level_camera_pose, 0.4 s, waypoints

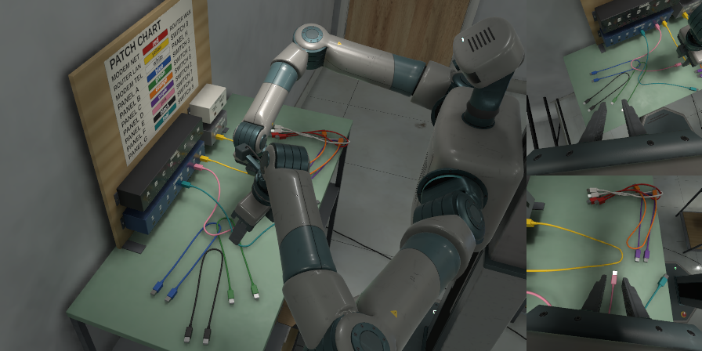R 31 991 1071, 19 91 37, 89 0 -46, 36. L -29 792 693, -30 93 22, 58 0 81, 36. Base. Camera 1054, 1 67 74, 100 -2 0
R508748518519591537589500454036 L493698423470593522558500581036 B500500500

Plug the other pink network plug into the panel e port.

R508750517519591538589500454036
